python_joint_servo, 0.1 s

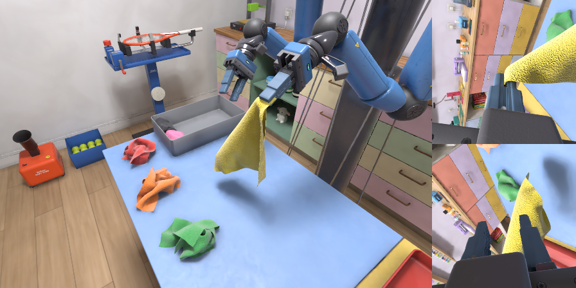R joints -2 -17 140 17 -76 97, 450 -139 279, 69 31 -65, -72 17 -68, 38. L joints -36 -3 136 -36 -81 -61, 499 70 365, 88 7 -47, -47 -4 -88, 2. Torso joints 777. Base. Camera 850 402 607, -42 -66 -62, -83 56 -3
right.servo_j([-0.034, -0.297, 2.441, 0.303, -1.334, 1.698])
right.gripper.move(0.038)
left.servo_j([-0.626, -0.044, 2.381, -0.620, -1.416, -1.072])
left.gripper.move(0.002)
torso.move(0.777)
base.move(0.000, 0.000, 0.000)

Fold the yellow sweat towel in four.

right.servo_j([0.058, -0.293, 2.397, 0.473, -1.345, 1.671])
left.servo_j([-0.642, -0.035, 2.372, -0.655, -1.420, -1.052])
left.gripper.move(0.000)
